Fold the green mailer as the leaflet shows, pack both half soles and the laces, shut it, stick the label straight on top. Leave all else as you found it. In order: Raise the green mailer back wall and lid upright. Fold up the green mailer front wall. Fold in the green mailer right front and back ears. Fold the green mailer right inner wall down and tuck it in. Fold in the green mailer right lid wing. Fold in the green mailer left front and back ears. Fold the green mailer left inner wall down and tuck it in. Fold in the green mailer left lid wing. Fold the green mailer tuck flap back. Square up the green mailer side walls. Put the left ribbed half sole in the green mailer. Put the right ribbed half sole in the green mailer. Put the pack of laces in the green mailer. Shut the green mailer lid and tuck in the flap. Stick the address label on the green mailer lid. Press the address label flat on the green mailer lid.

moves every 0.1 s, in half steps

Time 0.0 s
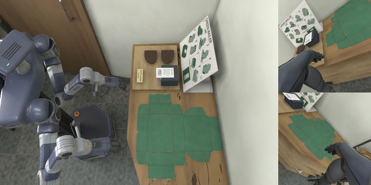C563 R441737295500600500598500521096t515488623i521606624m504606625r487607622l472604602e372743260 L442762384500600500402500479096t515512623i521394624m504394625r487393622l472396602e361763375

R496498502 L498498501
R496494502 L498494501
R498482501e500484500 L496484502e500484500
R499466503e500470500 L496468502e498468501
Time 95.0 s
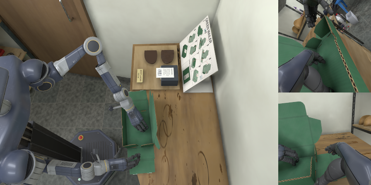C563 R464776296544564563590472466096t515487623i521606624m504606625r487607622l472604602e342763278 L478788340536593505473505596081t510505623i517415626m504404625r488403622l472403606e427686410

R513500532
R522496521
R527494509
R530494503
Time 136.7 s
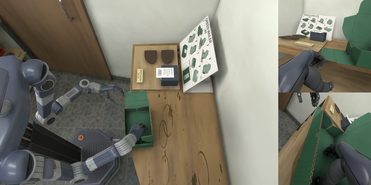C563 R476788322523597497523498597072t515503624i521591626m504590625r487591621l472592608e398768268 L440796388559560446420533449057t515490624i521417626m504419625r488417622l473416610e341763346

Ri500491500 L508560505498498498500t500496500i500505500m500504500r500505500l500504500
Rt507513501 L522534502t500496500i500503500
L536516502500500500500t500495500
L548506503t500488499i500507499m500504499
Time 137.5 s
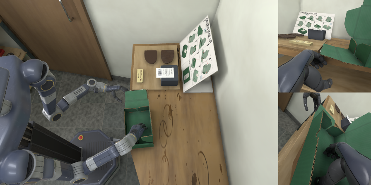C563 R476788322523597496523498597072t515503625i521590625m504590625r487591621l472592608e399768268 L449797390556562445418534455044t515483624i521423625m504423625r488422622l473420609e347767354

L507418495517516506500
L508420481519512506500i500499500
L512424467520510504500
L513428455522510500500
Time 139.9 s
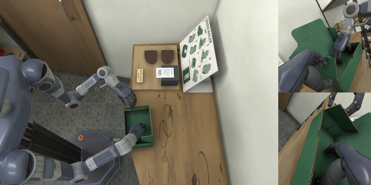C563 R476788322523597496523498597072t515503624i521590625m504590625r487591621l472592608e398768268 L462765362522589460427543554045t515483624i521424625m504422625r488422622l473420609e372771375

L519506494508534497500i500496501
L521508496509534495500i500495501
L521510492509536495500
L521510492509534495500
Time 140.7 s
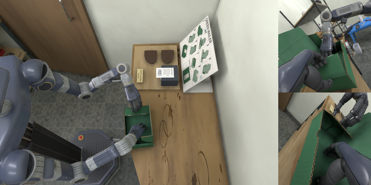C563 R476788322523597496523498597072t515503624i521590625m504590625r487591621l472592608e399768268 L469769360508592461471540587047t515483624i521421626m504422625r488422622l473420609e393764387

L521520494496534498500i500499500
L521524494492532499500
L517524494500524500500i499501500
L509520493518510502500i500502500
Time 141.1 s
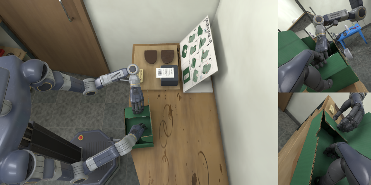C563 R476788322523597497523498597072t515503625i521590626m504590625r487591621l472592608e399768268 L472773359501591459491541591047t515483624i521420626m504423625r488422622l473420609e402758391

L503520492532500501500t500499500i500501500r500503500l500502500
L505522492538498500500t500493499i500503499m500501500
Ri500494500 L507518495530498501500t501485498i500507499m500503500
Lt501480496i499510498m500506499
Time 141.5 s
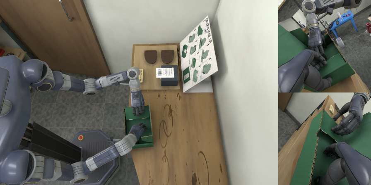C563 R476788322523597496523498597072t515503625i521590625m504590625r487591621l472592608e399768268 L473776359500598481489519598039t516478624i521426625m504423625r488425622l473422609e403757390

L502504498t500490499i500504500m500504500r500503500l500503500
Rt506513501 Lt499498500i500498501m500503500
Ri500494501 L502502496500500500500m500501500
L504510496506500501500i500498500
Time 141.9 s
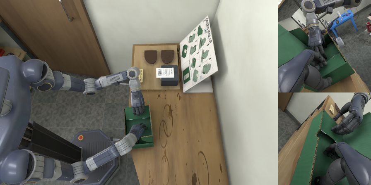C563 R476788322523597496523498597072t515503625i521590625m504590625r487591621l472592608e399768268 L473777359501598482489518598037t516478624i521426625m504425625r488427622l473425609e403757390

L506522499514500500500t500494499i500503500m500504500r499504500l499504500
Rt504507500i500496500 L508528501516498500500
Rt501506500m500498500 L510526505514498502500
Rt501509500i500495500m500497500 L508530503514500500500t500495499i500502499m500503500l500502500
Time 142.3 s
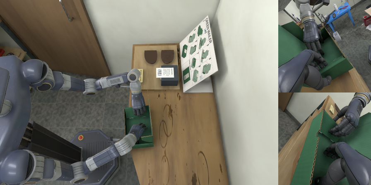C563 R476788322523597496523498597072t514502624i520590625m504589625r487591621l472592608e399768268 L474781360501600493489507599030t516474624i521428625m504428625r487430622l472429609e403757390

Rt501508500i500496500m500498500 L504538498515504492500i500503500r501502499l500502500
Rt501507500i501497500 L500534496513504491500i500503500m500502500
Rt501506500i501498500m500501500 L498520498t500496500i500503500m500502500
Rt502505501i501499501 L500508500t500494499i500503499m500502500l500502500
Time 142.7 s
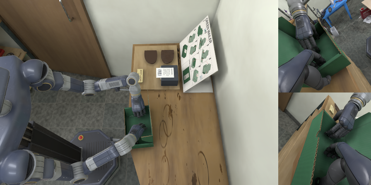C563 R476788322523597496523498597072t514502624i520590625m504588625r487591621l472592608e398768268 L474786360505600500491500600027t515473624i521430625m504430625r488432621l472430609e401759389

Rt502504501 L502504504500500502500t500492499i500504499m500503500
Rt502503501m500501500 L501504506500500504500t501491498i500504499m500503499l500502500
L501502506499500506500t501491498i500506499m500504499
Ri501500500 L503502506499500508500t501491498i500507499m500505499l500501500
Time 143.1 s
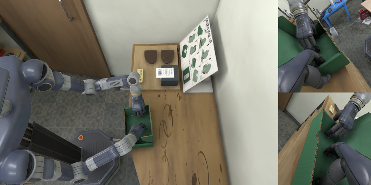C563 R476788322523597497523498597072t514502624i520590625m504589625r487591621l472592608e398768268 L474786361502600500491500600023t515469623i521430625m504430625r488431621l472432610e402758390

Rt501502500 L503502506499500510500t501491498i500508499m500506499
L503498506498500518500t501490497i500509498m500507498r500502500l500501500
L505496507499500530500t501489497i499511498m500508498l500502500
Rm500501500 L505496507499498528500t501488496i499512497
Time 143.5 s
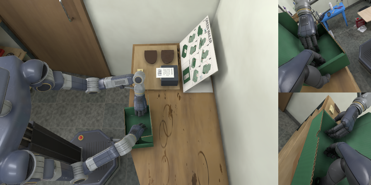C563 R476788322523597497523498597072t514503624i520590625m504589625r487591621l472592608e398768268 L474786361487599499492500600022t515468623i521431625m504430625r488431621l472434610e408754390

L503496506t501487496m500509497
Rt501501501 Lt501485495i500512496m500510497r500503499l500502499
L501498506500500502500t502484495
Lt502483495i500513497m501511497
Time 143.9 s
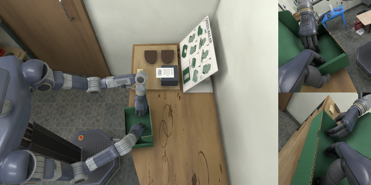C563 R476788322523597497523498597073t514502624i520590625m504590625r487591621l472592608e398768268 L474785361484599498492500600020t515467623i521432625m503431625r488432621l472435609e410752390

Lt502482494i500513497l500501500
Lt502481493i500514496m501511496
Lt502480493i499514496m501511496r500503500l500501500
Lt502480492i499514495m501511496
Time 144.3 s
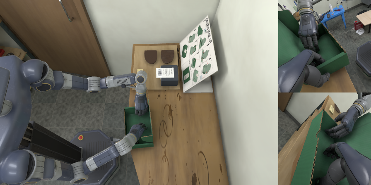C563 R476788322523597497523498597073t514501624i520589625m504590625r487591621l472592608e398768268 L474786362483599499492500600013t515463623i521436625m504435625r488434620l472436609e411752391

hold
Lt503479491i500514495m500510496r500503500l500501500
Li500513496r500501500
Lr500501500
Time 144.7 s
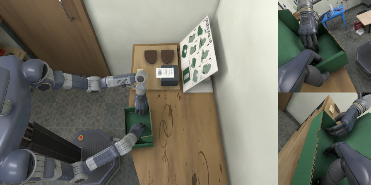C563 R476788322523597497523498597073t514501624i520588625m504590625r487591621l472592608e398768268 L474786363483599498491500600004t515460622i521441623m504441623r488437620l472437609e410752391

Lt503481491m500506498r500501500
Lt503480492l500501500
Lt503480491i499510497
Lt503479491m500506498r500501500
Li499511497m500507498
Lt502484494i500508497m500506498
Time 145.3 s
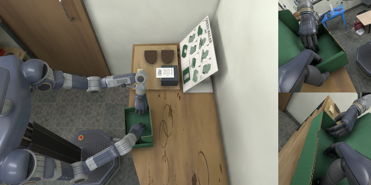C563 R476788322523597497523498597073t514501624i520589625m504590625r487591621l472592608e398768268 L474786363483599498491500600004t515461622i520442624m504441624r488438620l473438609e410752391

Lt502487496i500506498m501505499
L502498496501500490500t502489496i500505498m501504498r500499501
L502496496503500476500t502491497i500503499m500503499
L502494496504500466500t501492497i500502499
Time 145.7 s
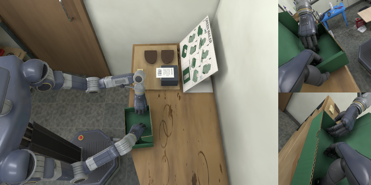C563 R476788322523597497523498597073t514501624i520589625m504590625r487591621l472592608e398768268 L474785362491600499491500600005t516462623i520442624m504441624r488437621l473438609e407754391

L504494496504500464500t500493498m500502499
L504494496502500464500i500501500r500501500
L504496496502500464500i500502500m500503499
L504498498504500464500
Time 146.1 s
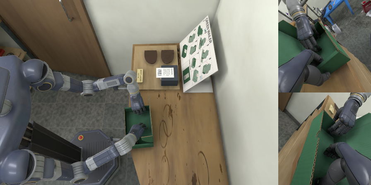C563 R476788322523597497524498597073t514501624i520589625m504590625r487591621l472592608e398768268 L475784362519598501491500600006t517463624i521441624m504441624r488438621l473438609e397761389

L504498496504500464500t498492498m500503499
L504498496502500462500
L504500496502500462500
L504500498504500464500t497492497
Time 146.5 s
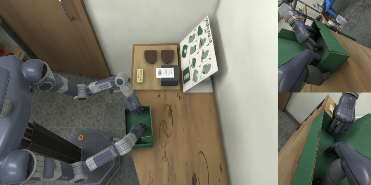C563 R476788322523597496524498597073t514501624i519589625m504590625r487591621l472592608e398768268 L476784362545589503491501600006t517463624i521442625m504441625r488438621l473438609e386767385

L506500499504500464500
L506500497504500462500
L506502497502498462500
L506502499502498464500
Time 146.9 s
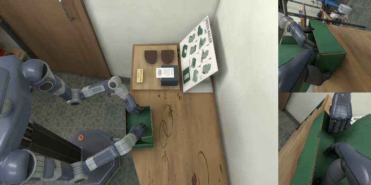C563 R477788322523597496524498597073t514501624i519589625m504590625r487591621l472592608e398768268 L478784362568574506491501600006t516463624i521442625m504441625r488438621l473438609e374770379

L506504499503500468500
L506512499504500478500m500504498
L506522499501500490500
L504528498t498493498
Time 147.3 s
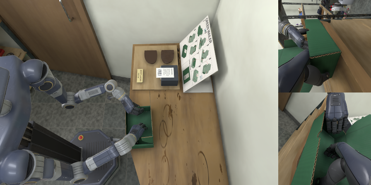C563 R476788322523597496524498597073t513501624i519590625m504590625r487591621l472592608e398768268 L478784362579561507491501600005t514462624i521442625m504442624r488438621l473438609e367771375

L504536500
L504540500t502492497i500503499m500502500
hold
hold
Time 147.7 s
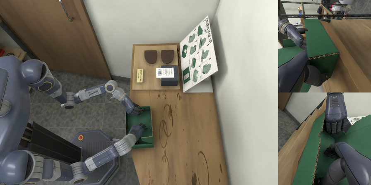C563 R476788322524597496524498597073t512503624i519591625m504590625r487591621l472592608e398768268 L478786362578563507490501599006t512462623i521442624m503441625r488438621l473438609e367771375

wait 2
L506530501t504491498
L506528501t503493498
L506524501t501498500i500501500m500501500
L506518501t500501500i500499500m500499500r500499500
L506514501t500502500i500498500m500498500r500498500l500498500
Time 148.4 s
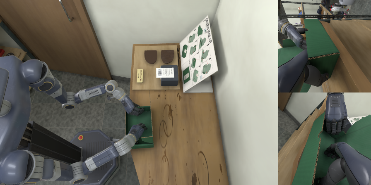C563 R476788322524597496524498597073t512502624i519590625m504590625r487591621l472592608e398768268 L478786362577563507490500600007t511463624i521441625m503441625r488438621l473438609e367771375

L506506501t500499500i500500499m500500499r500499500l500499500
L504496500500502502500t500500499i500499500m500499500r500499500l500498500
L504484502499502510500t500506500i500494500m500494500r500494500l500494500
L502476502498502520500t502510500i500491501m500493500r500495500
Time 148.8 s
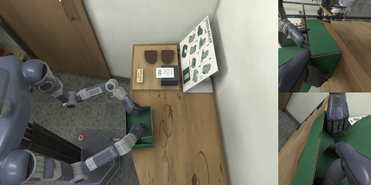C563 R476788322523597497524498597074t513501624i519590625m504590625r487591621l472592608e398768268 L478784363575566506491500600012t511465623i521439624m503438625r488435621l473434609e370771376

L498474502497500530500t503509501m500494500l500495500
L498474502498500536500i500497501
L498474504498500536500t502504501i500498501m501497501r500498500l500497500e562480543
L498474504498500536500i500499500
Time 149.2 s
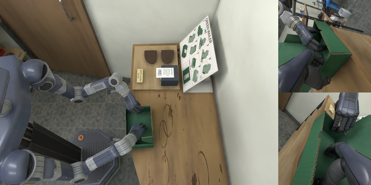C563 R476788322523597497524498597074t513501624i519590625m504590625r487591621l472592608e398768268 L477778363556583505491500600027t514474624i521432626m504432625r488431621l473429609e382768384

L497476506496498538500i500499500
L495474506496496536500
L493474505496492534500t500503500i500497500m500497500r500497500l500497500
L493476507494488534500
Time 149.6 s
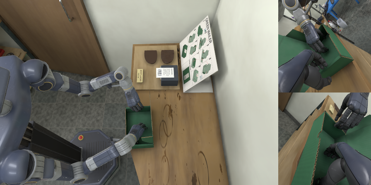C563 R476788322523597497524498597074t513501624i519589625m504590625r487591621l472592608e398768268 L474772365531595504488500599031t515476625i521430626m504430626r488429621l473427609e394762391

L493478507494486534500
L493480507495484532500
L493482509493482529500
L493482509493482529500
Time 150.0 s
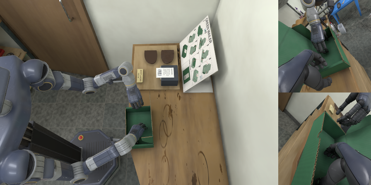C563 R476788322523597497524498597074t513501624i519589625m504590625r487591621l472592608e398768268 L471768367507600500476501597036t515479625i521428625m504428626r488427621l473425609e401758393

L493484509495482528500
L495492506498488518500
hold
L502500498500500500500
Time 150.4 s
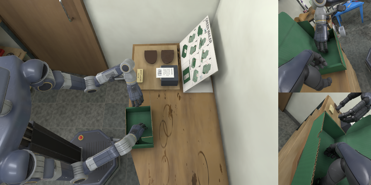C563 R476788322523597497524498597074t513501624i519589625m504590625r487591621l472592608e398768268 L469765368494600498467500594036t515479625i521428625m504428626r488427621l473425609e404755394

hold
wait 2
L502496504500484502500
L503492508497470506500t500502500i500498500m500498500r500498500l500498500
L505490511497466506500
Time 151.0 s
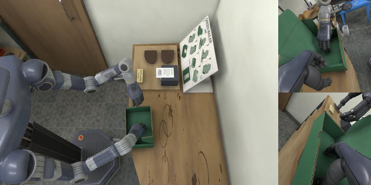C563 R476788322523597497524498597074t513501624i519589625m504590625r487591621l472592608e398768268 L469764369492600496456500590036t515479625i521428625m504427626r488427621l473425609e403756393

L507488513497464506500
L509488513497464506500
L509490513495464506500t500502500i500498500m500498500r500498500l500498500
L510490515495464506500
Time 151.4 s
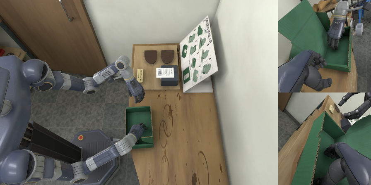C563 R476788322523597497524498597074t513501624i519589625m504590625r487591621l472592608e398768268 L470762372490599491433500574040t515481625i521426625m504425626r488425621l473423609e401758393

L512490517495466506500
L512490517493466505500
L512490517493466505500t500502500i500498500m500498500r500498500l500498500
L514490520493466505500
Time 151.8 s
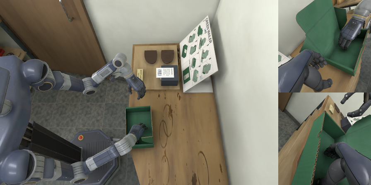C563 R476788322523597497524498597074t513501624i519589625m504590625r487591621l472592608e398768268 L473759376489598483416500554043t515482625i521424626m504424626r488423621l473421609e401758392

L516492522491466505500
L518492522492466503500
L521492524492466503500t500502500i500498500m500499500r500499500l500499500
L523492525490466503500
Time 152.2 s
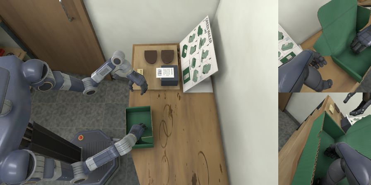C563 R476788322523597497524498597074t513501624i519589625m504590625r487591621l472592608e398768268 L476757381492596473404500530047t515484625i521422625m504422626r488422621l473419609e401758392

L528492523490466503500r500499500
L534494522488466503500
L540494518486468500500t501502500i500498500m500498500r500497500l499498500
L553496514484470500500
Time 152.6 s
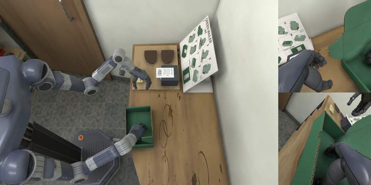C563 R476788322523597497524498597074t513501624i519589625m504590625r487591621l472592608e398768268 L484755386499593462400500504050t515485625i521421625m504421626r488420621l473418609e402757392

L566498507482472500500r500498500
L580500501484478500500t500501500
L587500497486484498500t500503500i500497500m500497500r500498500l501498500
L573500494486488496500
